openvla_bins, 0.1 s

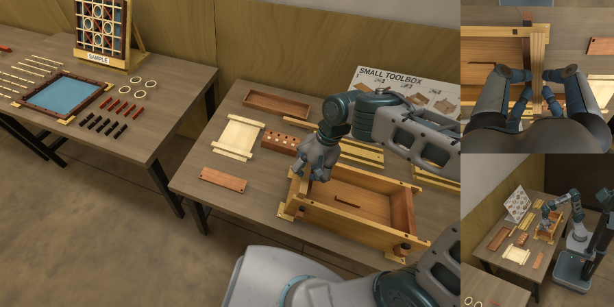R 250 53 660, -1 59 81, -40 -74 53, 29, tips 0 -24 155, 24 0 156, 0 24 156, -24 0 156. Base. Head 22 54. Camera 1543, 0 -59 -81

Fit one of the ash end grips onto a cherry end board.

128 129 129 128 128 128 23 128 128 128 128 128 128 128 128 128 128 128 128 128 128 128 128 128
